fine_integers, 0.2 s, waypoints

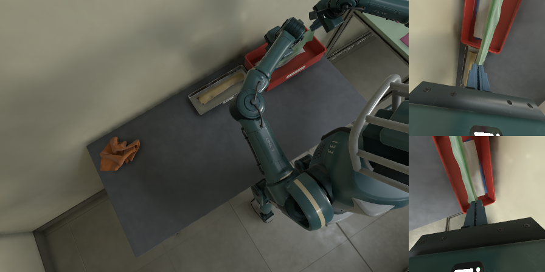R 555 -282 285, 32 1 -95, 95 0 32, 2. L 553 -61 284, 33 -1 -94, -94 1 -33, 2. Base. Camera 129 416 1133, 30 -8 -95, -51 -85 -9
55501,-28166,28503,20420,20493,3495,199,55321,-6092,28429,-20346,20509,-3536,205,0,0,0

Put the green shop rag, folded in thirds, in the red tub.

55512,-28166,28539,20413,20482,3501,64,55322,-6079,28434,-20339,20505,-3545,161,0,-2217,0
